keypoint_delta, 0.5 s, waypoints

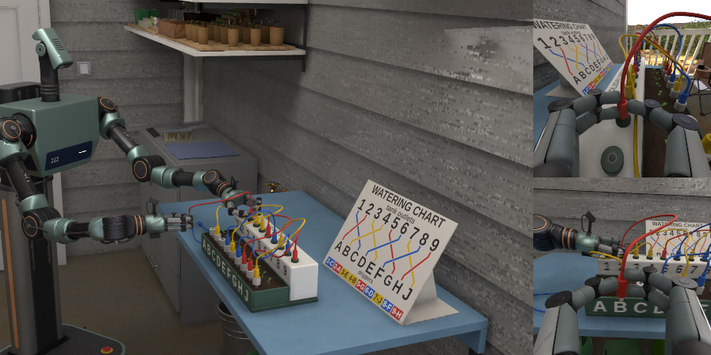R -212 697 1900, 92 0 38, 38 -9 -92, 6, tips 0 -13 128, 12 10 130, -12 11 130. L -26 698 1967, 57 18 -80, -82 8 -56, 6, tips 0 13 129, 12 -9 130, -12 -10 130. Base. Camera 842, 1 28 96, 100 -2 0

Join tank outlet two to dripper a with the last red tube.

R501501500503499494499501505t500512493i500491495m500488494 L499513500505499503496500496t500486492i500511494m500511494 B500500500
